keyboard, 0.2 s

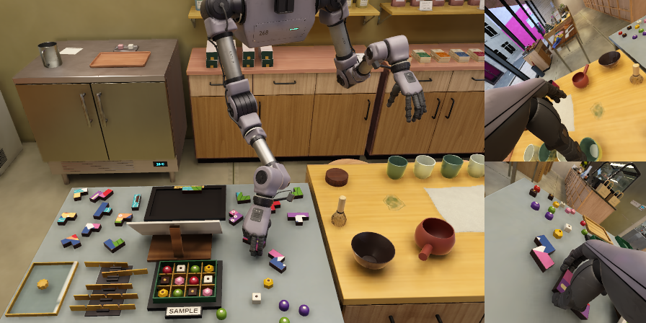R 50 935 867, 0 100 0, -35 0 -94, 44, tips 15 17 125, 23 73 125, 5 78 126, -12 42 59, -28 39 53. L 553 642 1228, 0 100 0, -36 0 93, 96, tips 15 12 123, 26 -105 124, 5 -106 125, -16 -106 122, -40 -102 103. Base. Camera 953, -1 57 82, 100 1 0

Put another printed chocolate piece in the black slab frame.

R> r4 z2 thumb 0 -2 0 index 0 1 0 middle 0 1 0
